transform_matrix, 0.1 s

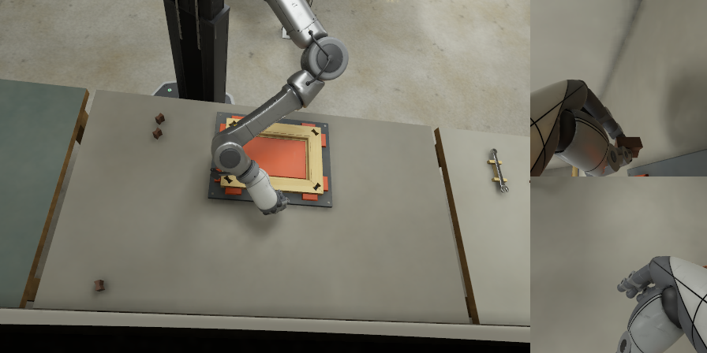R 608 -10 558, 44 88 17, 89 -45 2, 104, tips 9 -10 133, 25 112 135, 7 113 135, -11 113 131. L 428 665 86, -51 45 -74, -64 -77 -3, 0, tips 17 -41 134, 19 -59 135, 7 -49 68, -12 -47 60. Base. Camera 772 671 955, -40 -9 -91, -49 86 14
right matrix: -0.092 0.892 0.443 0.608 -0.146 -0.452 0.880 -0.010 0.985 0.016 0.171 0.558; gripper: 0.104; thumb: 0.009 -0.010 0.133; index: 0.025 0.112 0.135; middle: 0.007 0.113 0.135; ring: -0.011 0.113 0.131
left matrix: 0.582 -0.636 -0.507 0.428 -0.453 -0.771 0.447 0.665 -0.675 -0.030 -0.737 0.086; gripper: 0.000; thumb: 0.017 -0.041 0.134; index: 0.019 -0.059 0.135; middle: 0.007 -0.049 0.068; ring: -0.012 -0.047 0.060
base: 0.000 0.000 0.000

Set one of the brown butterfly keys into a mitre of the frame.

right matrix: -0.091 0.892 0.444 0.608 -0.147 -0.453 0.880 -0.010 0.985 0.015 0.172 0.558
left matrix: 0.640 -0.522 -0.563 0.382 -0.361 -0.852 0.380 0.692 -0.678 -0.040 -0.734 0.086; thumb: 0.020 -0.065 0.124; index: 0.022 -0.035 0.124
